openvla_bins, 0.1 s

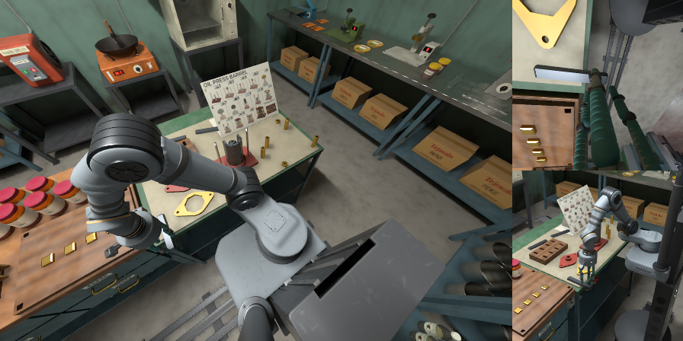R -345 271 647, -1 56 83, 99 9 -5, 49. Base. Camera 746, 0 -55 -83

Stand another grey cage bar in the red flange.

130 132 129 128 124 123 97 128 128 128
